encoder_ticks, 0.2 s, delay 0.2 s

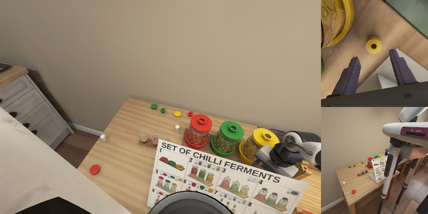R joints 79 112 -115 115 -75 62 -127, 615 -204 77, -7 3 -100, -46 -89 0, 47. Torso joints 679. Base. Camera 238 41 671, 59 35 -72, 51 -86 0
2943,3317,738,3352,1198,2752,607,47,679,0,0,2048

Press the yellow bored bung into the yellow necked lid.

2922,3260,692,3330,1139,2731,607,7,677,0,0,2048
